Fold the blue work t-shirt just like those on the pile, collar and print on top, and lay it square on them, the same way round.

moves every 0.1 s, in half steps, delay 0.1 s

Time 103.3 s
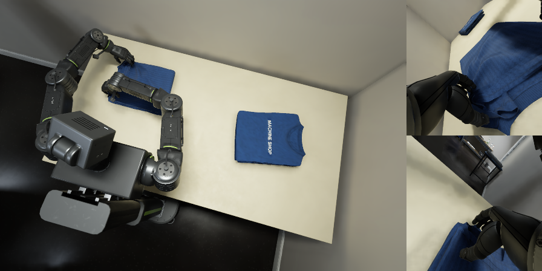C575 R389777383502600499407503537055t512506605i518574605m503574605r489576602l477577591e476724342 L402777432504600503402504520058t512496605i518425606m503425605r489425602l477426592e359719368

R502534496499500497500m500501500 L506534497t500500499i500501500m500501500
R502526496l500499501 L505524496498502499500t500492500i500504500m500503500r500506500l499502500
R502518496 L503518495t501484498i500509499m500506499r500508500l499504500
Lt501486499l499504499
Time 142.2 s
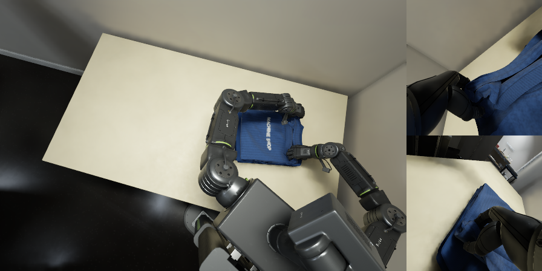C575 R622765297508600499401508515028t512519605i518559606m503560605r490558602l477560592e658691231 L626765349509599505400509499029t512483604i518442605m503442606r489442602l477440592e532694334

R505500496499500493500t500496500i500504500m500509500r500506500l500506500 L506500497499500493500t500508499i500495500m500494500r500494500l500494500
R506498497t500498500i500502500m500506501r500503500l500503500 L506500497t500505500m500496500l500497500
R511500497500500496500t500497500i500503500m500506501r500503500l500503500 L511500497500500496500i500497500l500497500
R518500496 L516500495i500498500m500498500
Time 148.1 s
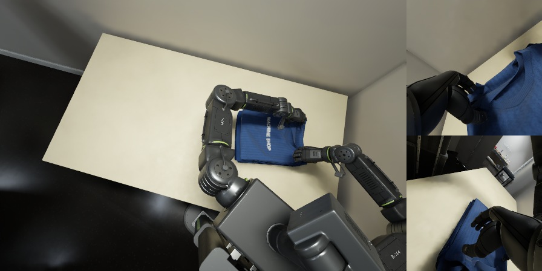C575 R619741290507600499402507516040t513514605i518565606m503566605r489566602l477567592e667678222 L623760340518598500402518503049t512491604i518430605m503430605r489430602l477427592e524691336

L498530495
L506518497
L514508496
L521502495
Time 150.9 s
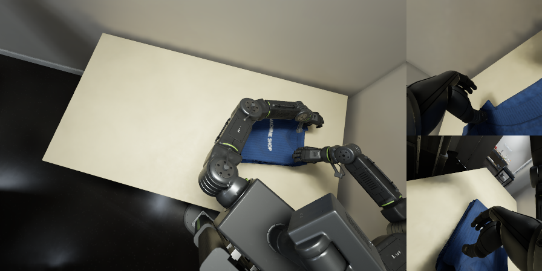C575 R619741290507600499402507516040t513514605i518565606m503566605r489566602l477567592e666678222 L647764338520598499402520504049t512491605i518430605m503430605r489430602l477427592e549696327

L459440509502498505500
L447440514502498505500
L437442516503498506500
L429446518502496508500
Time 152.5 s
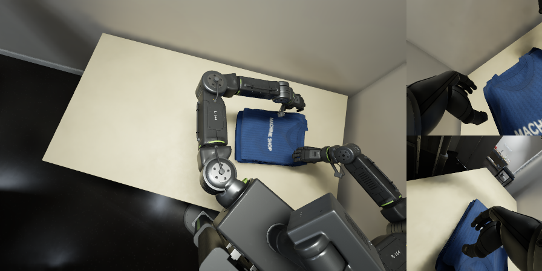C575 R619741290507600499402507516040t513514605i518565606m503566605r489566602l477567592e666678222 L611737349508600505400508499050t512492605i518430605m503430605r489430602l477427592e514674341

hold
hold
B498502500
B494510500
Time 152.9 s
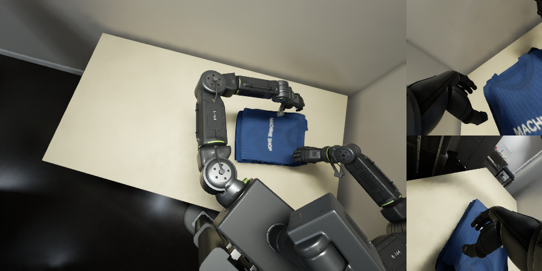C575 R619741290507600499402507516040t513514605i518565606m503566605r489566602l477567592e666678222 L611737349508600505400508499050t512492605i518430605m503430605r489430602l477427592e513674341

B487520500
L491498500500500500500 B480531500
B474540500
B469547500
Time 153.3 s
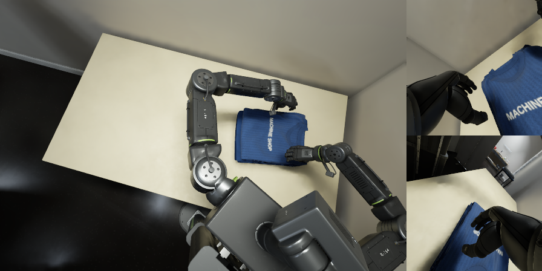C575 R608741291506600500402506516040t513514605i518565606m503566605r489566602l477567592e657678224 L600737351507600505400507499050t512492605i518430605m503430605r489430602l477427592e504674342

B466551500
B465553500
B465554500
B466552500
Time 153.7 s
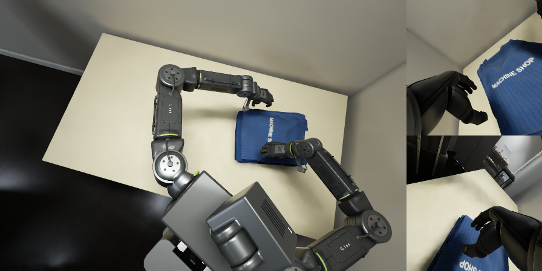C575 R581741295507600499402507516040t513514605i518565606m503566605r489566602l477567592e632678227 L573737355507600505400507499050t512492605i518430605m503430605r489430602l477427592e479674346

B469547500
B474540500
B480531500
B486521500
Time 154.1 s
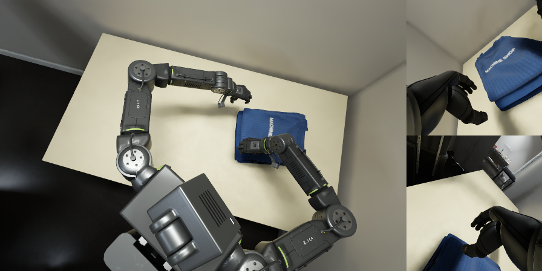C575 R558741299507600499402507516040t513514605i518565606m503566605r489566602l477567592e608678231 L550737358508600505400508499050t512492605i518430605m503430605r489430602l477427592e456674349

B493510500
hold
hold
hold
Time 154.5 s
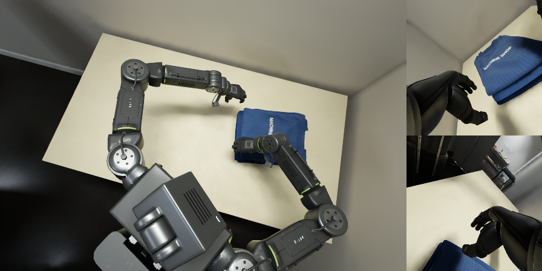C575 R554741299507600499402507516040t513514605i518565606m503566605r489566602l477567592e601678232 L546737359507600505400507499050t512492605i518430605m503430605r489430602l477427592e449674350

hold
hold
hold
hold
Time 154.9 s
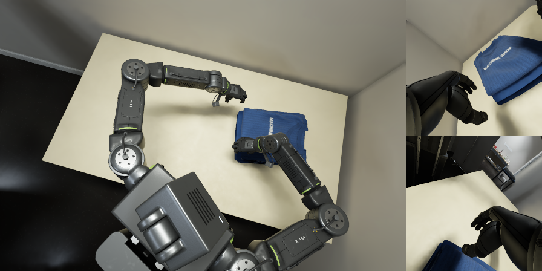C575 R554741299507600499402507516040t513514605i518565606m503566605r489566602l477567592e602678232 L546737359507600505400507499050t512492605i518430605m503430605r489430602l477427592e449674350

hold
R508500498 L508500493
R513502498 L516504491t500499500i500501500l500501500
R524508497 L533510486499502502500m500501500
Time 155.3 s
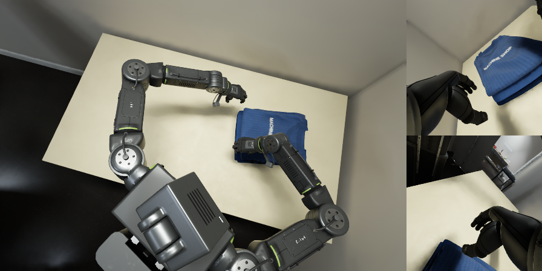C575 R555741299507600499402507516040t513514605i518565606m503566605r489566602l477567592e602678232 L547738358507600505400507499050t512492605i518430605m503430605r489430602l477427592e449674350

R536514497501498503500 L547516480t501500500m500501500r500501500l500501500
R547526498 L563524475498502504500t501494500i500503500m500502500
R553536499500496504500 L573534471498502504500t500498500i500502500r500502500l500502500
R555548500 L580544471498502504500t500491499i500505500m500503500l500501500
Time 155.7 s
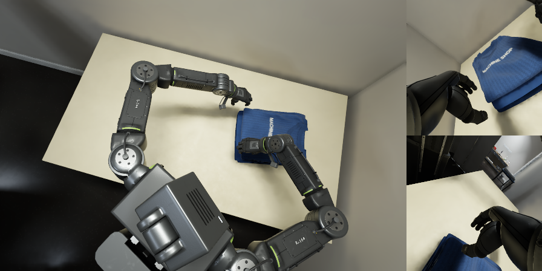C575 R562745299505600500401505515040t513513605i518565606m503566605r489566602l477567592e602681230 L556741355505600503400505500044t513488605i518432605m503431605r489430602l477429592e459677350

R551558498500496504500 L581556469498504504500t500501500i500501500m500501500r500502500l500502500
R544568499 L578568470498504504500t500501500m500501500
R533574498500496504500 L570578472498504504500m500501500r500502500
R524576497e481538515 L558586477498502504500l500501500e586550456
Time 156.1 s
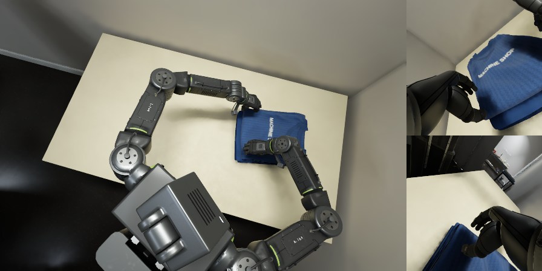C575 R568754300503600499401503513040t513513605i518565606m503566605r489566602l477567592e601685230 L567750351503600502400503502042t513488604i518434605m503433605r489432602l477431592e470681347

R517574498503498504500e480536516 L545588481498502504500
R512566500503498504500 L530580487t500499500i500501500m500501500
R506558497 L519572490501502503500l500501500
R504542497 L510556494t500494500i500503500m500502500
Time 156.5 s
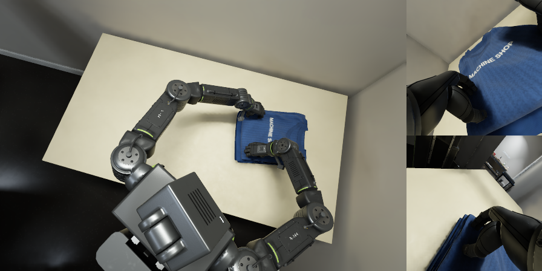C575 R572766300500600500401500512040t513514605i518565606m503566605r489566602l477567592e597692232 L575765349501600500400501504041t513488604i518434605m503434605r489433602l477432592e484691339

R499532497500498500500 L505542496t500499500i500501500m500501500
Rt500499500 L501524498
R499516497i500501500m500500501 Lt500502500i500498500m500499500
L500516500499500502500t500501500
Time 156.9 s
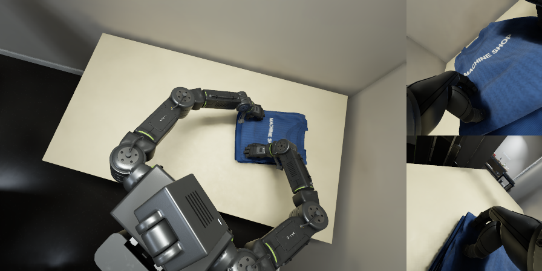C575 R571769300500600501401500511039t512513604i518564605m503565604r489566602l477567592e596694233 L576769348501600501400501504038t513487604i518436605m503436605r489434602l477432592e487694336

Ri500502500 Lm500498501
Li500497501
Ri500503500 Lm500497501r501500500
Rm500502502 Li500496501
R503512499 L498514499
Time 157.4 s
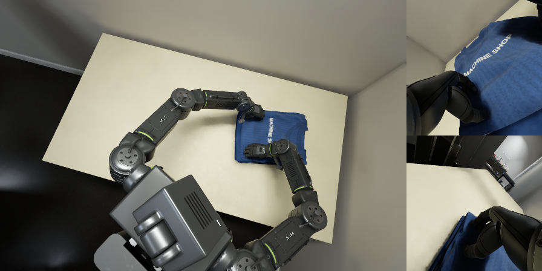C575 R571769300500600501401500511039t512513604i518565605m503565604r489566602l477567592e595694234 L576769348500600500400500504039t513487604i518436605m503436605r490434602l477432592e488695335

R501508498 L498510499i500495500m501496501
R501506498 L498506499
R501504498 L498504499i500495501m501496502
R501502498 L498502499i500495501r499500501
Ri500503501 Lm500496502
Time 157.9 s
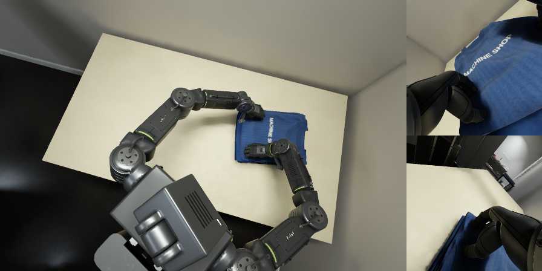C575 R572769300499600500401499511040t513513604i518565605m503565605r489566602l477567592e596694233 L576769348500600500400500504039t513487604i518435605m504435605r490434602l477432592e487694336

Li500495500r499500500
Rm500502501 L496504498m500496501
R496504498i500501500
R494506499 L494504499m500495501
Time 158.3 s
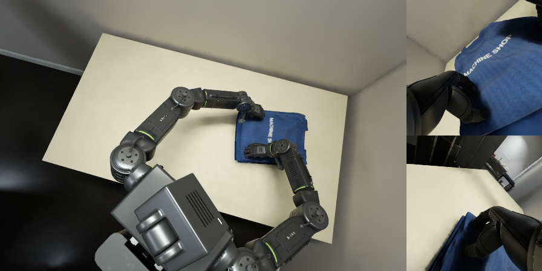C575 R572768300499600500401499511040t513513604i518566606m503566606r489566602l477567592e596694233 L576768348500600500400500504040t513487604i518434605m504435606r489434602l477432592e487694336

L491504500t499500501
R491504500 L489504499
R489504499 L487504500
R489504499 L487506500t499502500i500499500
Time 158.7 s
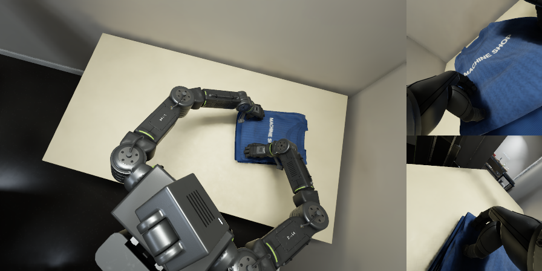C575 R571768300500600500401499511040t513513604i518566606m503565605r489566602l477567592e596694233 L575768348500600500400500504040t513485605i518432605m504433606r489434602l477432592e486694337

Ri500502500 L487506500m500498500
R492504498m500504501 Lt499504499i500501500
Rt500501500m500505501 Lt499505500i500502500
Rt500502500 Li500503500m500501500
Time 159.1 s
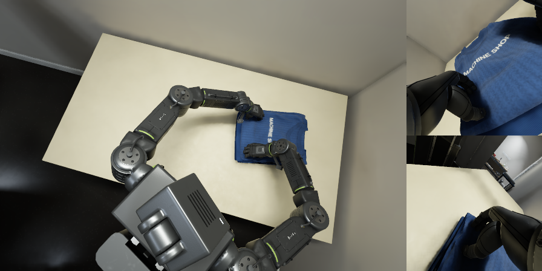C575 R571768300500600500401500511040t513512604i518565605m503564605r489566602l477567592e596694233 L574768348500600500400500504041t513484605i518430605m503431605r489433602l477432592e485694337

R494504499m500506501 L491504500t500495500r500503500l500502500
Ri500504499 Lt501485497i500507499m500504499
Rm500506501 Lt502476494i500512499m500507499
Rm500506501 Lt501482495m500507499r500503500l500502500
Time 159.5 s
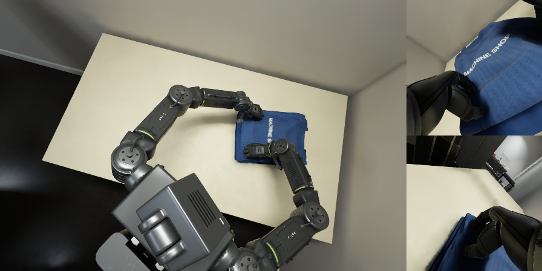C575 R570768300500600500401500511040t513512605i517565605m503564605r489566602l477567592e596694233 L574768349500600500400500504032t513478603i518434605m503432605r489435602l476434592e484693338

Rt500503500 Lt500493499i500506500r500504500l500504500
Ri500502501m500507502 Lt499502502m500505500r500506500l500506500
Lt499505502m500503500
Lm500503500r500504500l500504500
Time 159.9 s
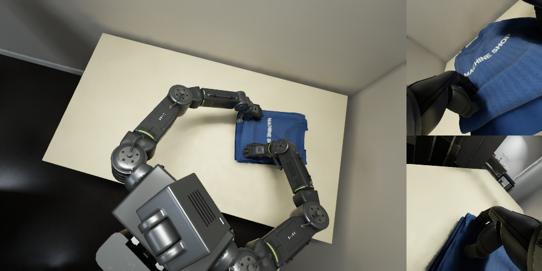C575 R570768300500600500401500511040t513513605i517567605m503565605r489566602l477567592e596694233 L574768348500600500400500504017t514468602i518439605m503438605r489440602l476439592e484694338

Lt499504501i500502500r500503500
Li500501500
Lt500504501
Ri501501500m500507501 Lt500504501i500500499m500501500r501500500
R494504499i501501501 L491504500t500509502i500498500m500498501r500496500l500496500
R491504500 Lt499512501i500497500m500497500r500493500l501493500
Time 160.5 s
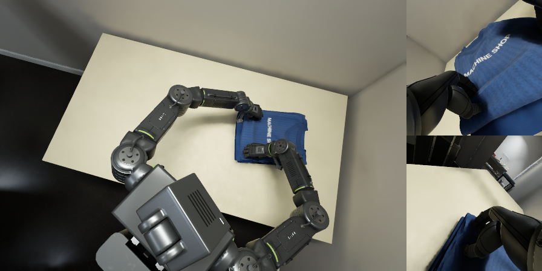C575 R570768300500600500401500511040t513513605i518566605m503566605r489566602l477567592e596694233 L574768348500600500400500504022t513473603i518439605m503439605r490443602l476442592e484694338

L488504500t499514501i500494500m500495500r500491500l501490500
R489504499i500501500 L487504500i500497500m500497500l500494500
R489504499 L486504501t500512501i500494501m500495501r500492500l500495500
R489504499m500504502 L486504501t500512500i500495501m500496501r500494500l500497500
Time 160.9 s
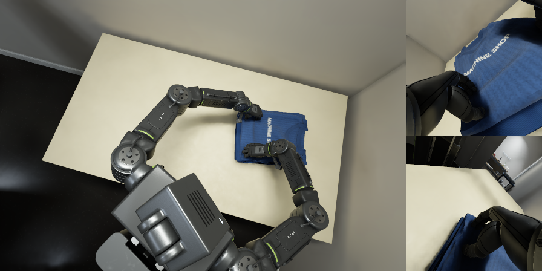C575 R570768300500600500401500511041t513513605i518565606m503567605r489566602l477567592e596694233 L573768349500600500400500504036t513484604i518435605m503434605r490434602l477432592e483693338

R489504499 L484504500t500512500i500494501m500495501r500494499l500497500
R488504500 L484504500t500513500i500494500m500495501r500495499l500497500
R487504500m500505501 L484504500t500512500m500495500
Rm500505501 L484504500t500513499i500495499m500495500r500499500
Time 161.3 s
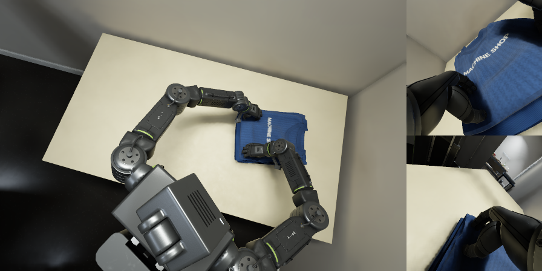C575 R569768300500600500401500511040t513513605i518565606m503566606r489566602l477567592e596694233 L572768349500600500400500504047t513489604i517430606m504430605r490427601l477428592e482693339

R489504499i500503500 L484504500t500512499r500501501
R489504499 L486504501l500499500
Lt500489501i500505500m500503500r500506500l500503500
Lt501472499i500514500m500508500r500505500
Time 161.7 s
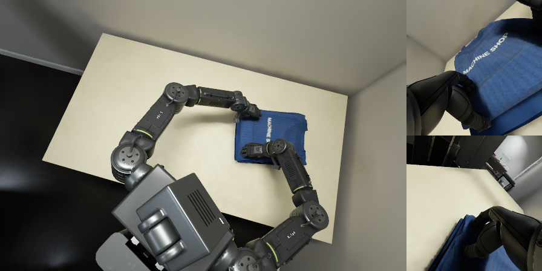C575 R568768300500600500401500511040t513513605i518565605m503565605r489566602l477567592e596694233 L570768349500600500400500504064t513501604i518425605m504425605r490427602l477427592e480693340

Ri500503500 L491502500t502461494i500520499m500512499
Lt502469492i500518498m500512498r500504500l500503499
Rm500506501 Lt501484496i500513498m500513499r500508500l500508500
Ri500503500 Lt500500501i500507499m500510500r500512500l500511500
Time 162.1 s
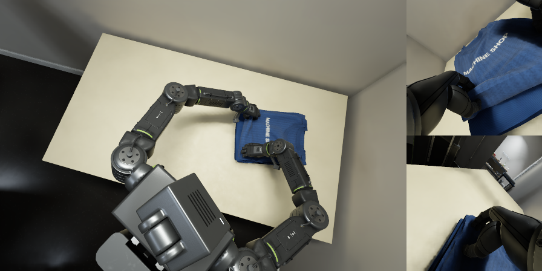C575 R568768300500600500401500511040t513513605i518565605m503565605r489566602l477567592e596694233 L570768349500600500400500504012t514464599i518442604m504437604r490435602l477434592e480693340

Lt499505503i500505500r500511500l500510500
Lt499506502i500503500r500509500l500508500
Lt499505501m500503500r500506500l500505500
Lt499504501l500504500
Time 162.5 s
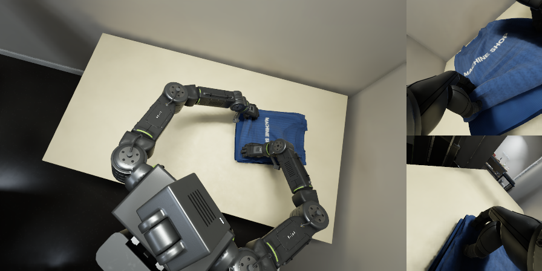C575 R568768300500600500401500511040t513513605i518566605m503566605r489566602l477567592e596694233 L570768349500600500400500504015t514471602i518444605m504443604r490445602l476444592e480693340

Lt499504501i500501500
hold
Rt500503499 Lt500502501m500501501
Lt500502501r500501500
Lr500502500
Rt500502500 Ll500501500
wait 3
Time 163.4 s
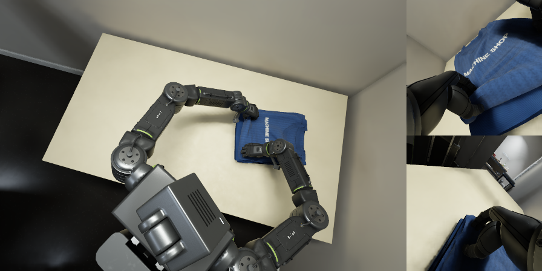C575 R568768300500600500401500511040t513513605i518566605m503566605r489566602l477567592e596694233 L570768349500600500400500504020t513477604i518445605m504444605r490449603l476448592e480693340

Rt500501500
hold
hold
hold
Rt500501501m500505501
hold
Ri500502501
R494504499
hold
Ri500502500
Rt500500499
hold
hold
Ri500503500
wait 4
Ri500503500
hold
hold
hold
Rt501500501
hold
hold
R496502500
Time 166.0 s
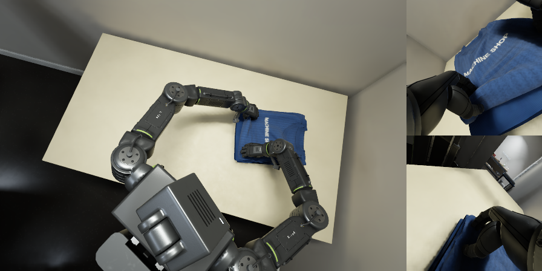C575 R568768300500600500401500511040t513513605i518566605m503566605r489566602l477567592e596694233 L569768349500600500400500504020t513477604i518445605m504444605r490449603l476448592e480693340

R496500500 L496500500
L496498500
R496498498
R496496498 L496496500
R496496498t500500499 L494494499
R496494498 L494492499
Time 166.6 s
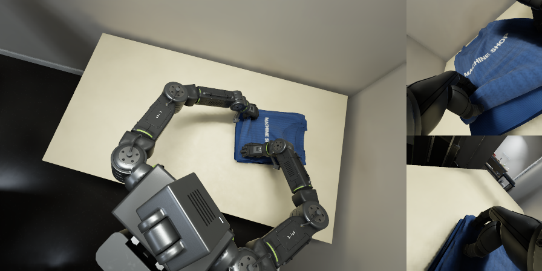C575 R568768300500600500401500511041t513513605i518567605m503567606r489566602l477567592e596694233 L569768349500600500400500504020t513477604i518445605m504444605r490449603l476448592e480693340

R496492498t499500499i500500499m500502500 L496492498
R496488498 L496488498
R496486498i500499500m500501500 L498484499r500501500
R498480499t500506500i500498501m500499500r500497500l500497500 L496480498
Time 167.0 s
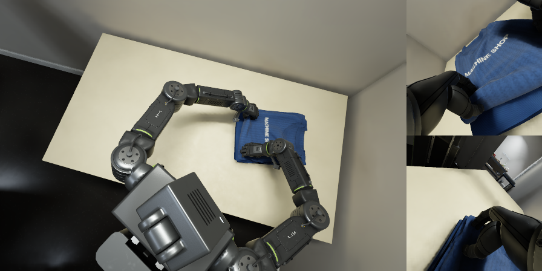C575 R567767300500600500401500511042t513513604i518567605m503569606r489566602l477567592e596693233 L569767349500600500400500504020t513477604i518445605m504444605r490449602l476448592e479692341

R498474499t501514498i500494500m500496499 L497474496
R499468497t502520496i500490499m500493499r500497500 L497468496501500498500e497480510
R499460497500502500500t500494501i500501500m500498500r500503500l500503500 L499464497e497478510
R503452495r500503500 L499456497502498496500t500504500i500496501m499497500r500495500l500495501e493472512
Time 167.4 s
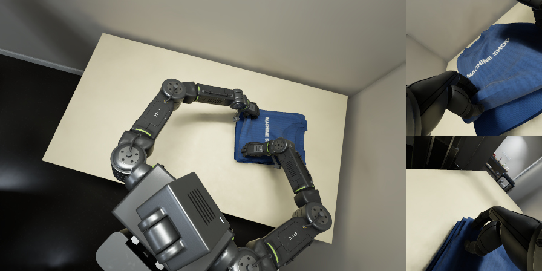C575 R567763300500600500401500511025t513525602i518561605m503565605r490563602l477564592e597692232 L569764349500600500400500504020t513477604i518445605m504444605r490450603l476448592e478690342

R509442491500504500500t499486502 L498448499502498496500t500510500i500489501m499490500r500487500l500487501
R518436487e520462484 L500440500503496495500t500514500i500485500m500485500r500483500l500483500
R525434484500504500500 L502434501503496495500t500501500i500499500m500499500r500495500l501496499
R534436480 L504432502503496495500t500501500i500499500m500499500r500496499l501496499
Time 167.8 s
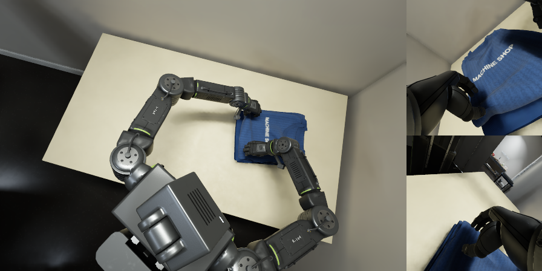C575 R569755299500600500401500513039t513514604i518565605m503565605r489566602l477568592e600687229 L569756349502600502400502503037t513485605i518436606m503436606r490439603l476436593e476685344

R540440476500504500500 L503432504503496495500t500505500i500496500m500496500r500493499l500493499
R544446474 L504434505503496495500i500493500
R545454472500504500500 L505440507503496495500t500501500i500499500m500500499r500499500l500500499
R542464473 L505448507t500502500i500498500m500498500r500498500l500499500
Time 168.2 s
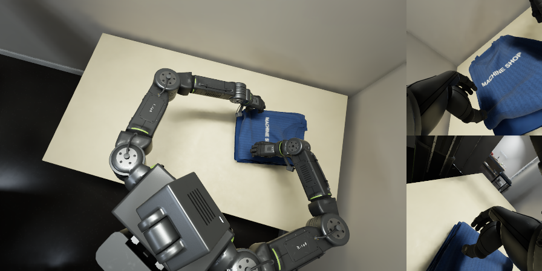C575 R575745296500600500401500515040t513513604i518565605m503565605r489566602l477568592e603682224 L570745350505600503400505501047t513490605i518431606m503431606r489431602l476428592e474680346

R535472478 L505456507502498496500
R524482486 L503470504l500498500
Ll501499500
L498494499
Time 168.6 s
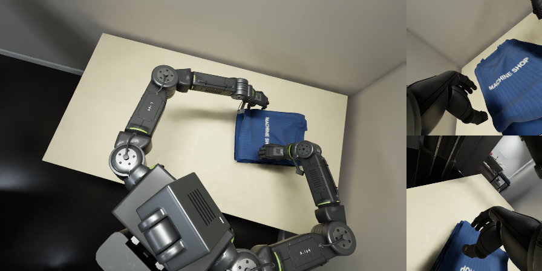C575 R581740292500600500401500516040t513513604i518565605m503565605r489566602l477568592e605679220 L571738352507600505400507499050t513492605i518430606m503429606r489429602l476428592e473677347

hold
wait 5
R492494498500504500500t500499500i500501500m500501500r500501500l500501500 L489496499t500501500i500499500r500499500
R483492498500508500500t500497500i500503500m500503500r500503500l500502500 L481492497501498498500t500502500i500498500m500498500r500498500l500499500e484492505
R472486496500512500500l500503500 L469486494e475486509
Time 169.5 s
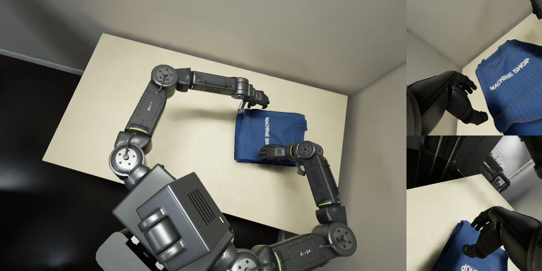C575 R582740292500600500401500516040t512513604i518566605m503565605r489566602l477568592e605679219 L571737352507600505400507499050t513492605i518429606m503429606r489429602l477427592e473676347

R462482495500514500500 L459480491501496498500t500503500i500497500m500497500r500497500
R451478494500518500500t500496500i500503500m500503500r500504500l500503500e505486487 L447474492t500503500m500497500l500499500
R441476495500522500500t500498500i500502500r500502500e505486487 L439472490501496498500t500503500i500497500m500497500r500497500l500498500
R432472495500526500500t500494500i500505500m500506500r500505500l500505499e505484487 L431468490499496497500t500504500i500496500m500496500r500496500l500496499
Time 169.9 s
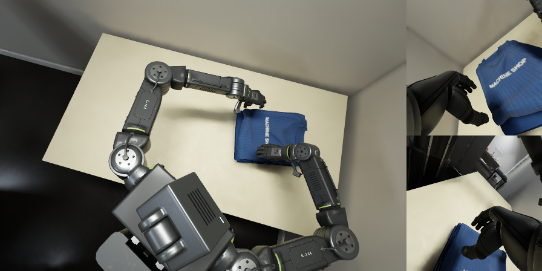C575 R577738292500600500403500523046t512510604i518569605m503569605r489569602l476572592e606678217 L566735351508600506400508498056t512495605i518426606m503426606r489426602l477426592e467674349

R426468494501528503500t500498500i500502500m500502500r500502500l501501500e505484487 L424466488499494497500l500496499
R421466494501530503500t500493500i500507500m500506500r500507500l500505498e505478491 L420462488t500505500i500496500m500496500r500496500l500495498
R417464494501532503500t500498500i500502500m500502500r500502500l500501500e504476497 L416460486500494500500m500497500r500497500
R415462493500534500500t500493500i500507500m500507500r500507500l500506498e503474504 L414458487500494500500t500505500i500495500m500495500r500495500l499495498
